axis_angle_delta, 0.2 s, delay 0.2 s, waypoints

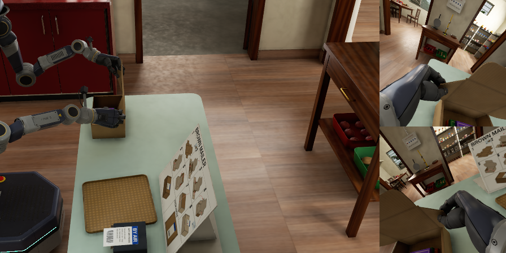R 599 -152 911, 36 80 -47, 91 -41 0, 0, tips 15 40 124, 21 53 126, 4 54 125, -13 55 122, -28 50 109. L 598 149 910, 36 -80 -48, -91 -41 0, 0, tips 15 -42 124, 21 -54 125, 4 -55 126, -13 -56 122, -28 -51 110. Base. Camera 670 -1763 2054, 11 79 -60, 99 -12 4

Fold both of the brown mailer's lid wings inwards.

right position: -1.3 1.5 0.1; rotation: 0.04 -0.02 -1.00 12.0; thumb: 0.3 2.2 -1.0; index: -0.1 -1.4 -0.6; middle: 0.0 -0.6 -0.3; ring: 0.1 -0.5 -0.2; little: 0.0 0.0 0.0
left position: -1.4 -1.6 0.0; rotation: -0.04 -0.01 1.00 12.0; thumb: 0.3 -2.5 -1.2; index: -0.1 1.3 -0.6; middle: 0.1 0.9 -0.4; ring: 0.1 0.6 -0.2; little: 0.0 0.0 0.0
base: 0.0 0.0 0.0
